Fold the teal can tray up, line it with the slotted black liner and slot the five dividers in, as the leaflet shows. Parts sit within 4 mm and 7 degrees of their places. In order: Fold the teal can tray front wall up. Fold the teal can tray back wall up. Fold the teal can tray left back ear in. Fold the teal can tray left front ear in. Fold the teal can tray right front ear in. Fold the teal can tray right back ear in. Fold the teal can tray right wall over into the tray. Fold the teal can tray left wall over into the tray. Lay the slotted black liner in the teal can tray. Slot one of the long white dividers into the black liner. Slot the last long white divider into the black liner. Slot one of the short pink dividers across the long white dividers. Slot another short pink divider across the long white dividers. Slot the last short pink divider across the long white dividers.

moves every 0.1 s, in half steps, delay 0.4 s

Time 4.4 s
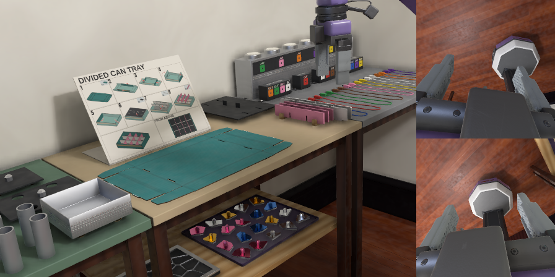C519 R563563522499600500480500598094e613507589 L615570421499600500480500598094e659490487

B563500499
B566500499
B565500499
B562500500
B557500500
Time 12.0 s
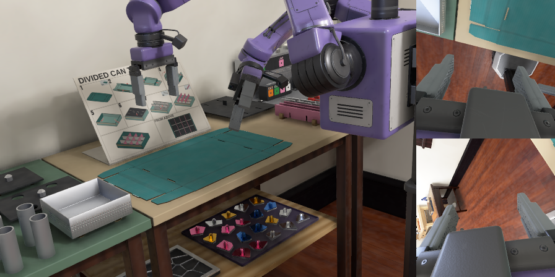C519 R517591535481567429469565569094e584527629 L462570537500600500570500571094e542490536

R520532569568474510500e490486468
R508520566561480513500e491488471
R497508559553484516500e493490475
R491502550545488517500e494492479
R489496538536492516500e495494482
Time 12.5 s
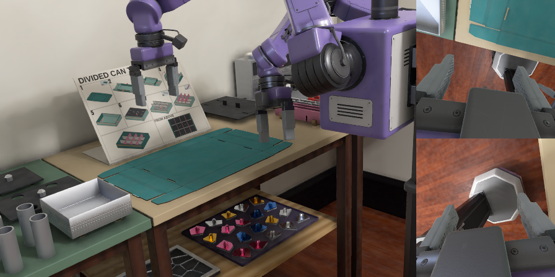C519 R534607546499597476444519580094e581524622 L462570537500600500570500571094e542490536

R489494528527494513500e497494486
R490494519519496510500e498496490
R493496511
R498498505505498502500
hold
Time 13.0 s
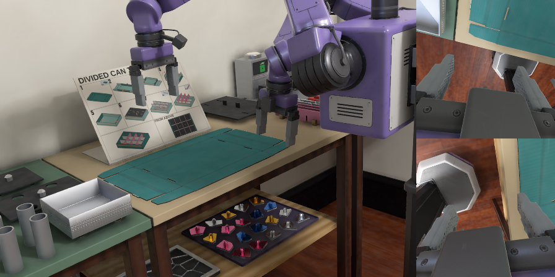C519 R533609558487598512436483575094e580522617 L462570537500600500570500571094e542490536

hold
L500508517500510500500
L500520539500522500500
L498534567500538500500
L497544589500552500500
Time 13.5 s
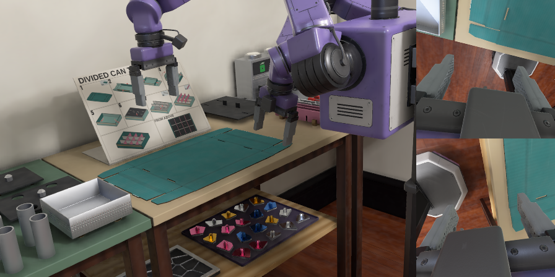C519 R532608560484597518435475572094e580522616 L462570537500600500570500571094e542490536

L496552607500562500500
L497558615500566500500
L496560619500568500500e456526519
L496562619502570499500e453530522
L496562619502570499500
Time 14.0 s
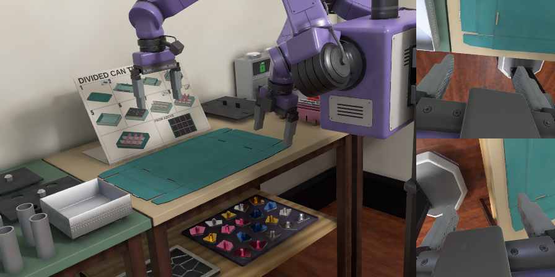C519 R532608560484597518435475572094e580522616 L461577549500600500586500551094e538492539

L497562621503570501500
L497560621503570501500
L497560621503570501500
L496560619501570502500
L495560617501570502500
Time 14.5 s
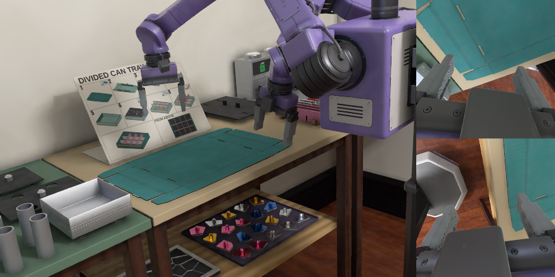C519 R532608560484597518435475572094e580521616 L460591576501600499600499499094e528500546

L496554608500564500500
L497546593502554499500
L497534570503540501500
R502500499 L498524546503528501500
L498512524
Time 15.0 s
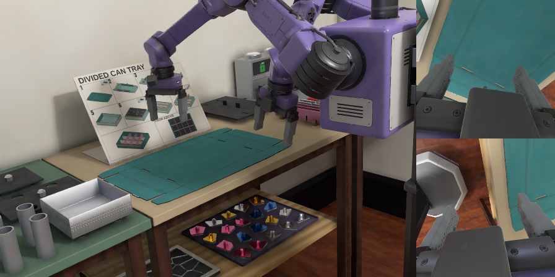C519 R532608560484597518435475572094e580521616 L460605604500600499584499446094e517518556

hold
hold
hold
hold
Le493498494
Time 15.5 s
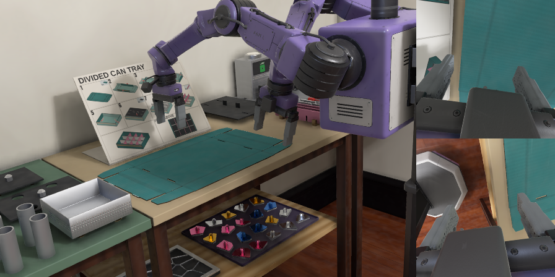C519 R533608560484597518435476572094e580521616 L459611616500600499568499426094e514528559

Le481498484
Le469498475
Le465500470
Le463504471
L500504500e466508472
R500504500 L498518501e475516484
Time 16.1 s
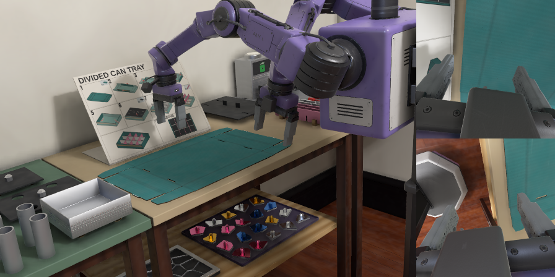C519 R533608560484597518435476572094e580522616 L459611616500600500568499427094e511528557

R500510500 L499538503500502500500
R500516500 L498564505
R500518500 L498580507
R502522499 L498578505
R502524499 L498564505
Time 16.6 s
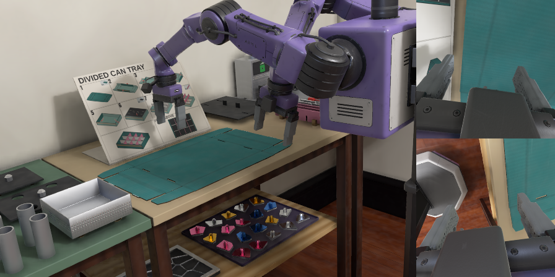C519 R533609560484597518435475572094e580522616 L459613616500600500568500427094e504531552

R502528499 L499546503
R501530497 L498534501
R502536499e489524498 L500526500
R500538500 L502524499
R500538500 L511516496
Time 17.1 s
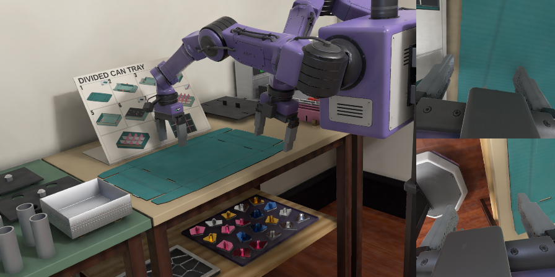C519 R533613560484597518435476572094e579524615 L458629618500600499567499426094e504542555

R500538500 L525508493
R502536499 L546508485
R502534499 L562508478
R500530500e493524503 L574508474500502500500
R498496501e501498502 L496500501500500500500
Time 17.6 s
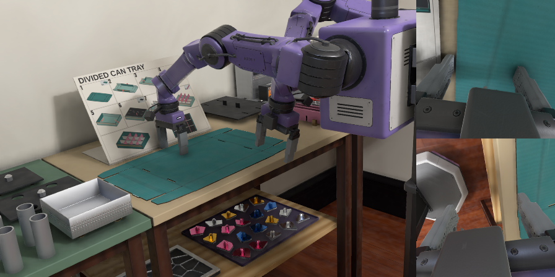C519 R533622559484597518435476572094e576528614 L459633617500600500567500426093e504542555

hold
hold
hold
hold
R500504500 L501502502503500501500
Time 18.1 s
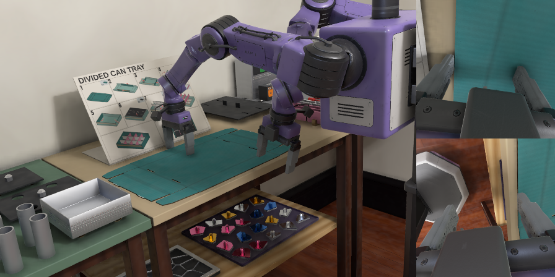C519 R533626559484597518435476572094e575530614 L463633616501600499567499426094e504539555

R500506500 L503506501
R502510499e496512501 L512506498
R500512500e496520506 L525508493501500502500
R500516500e495526508 L543508488
R500516500e495528508 L554508484
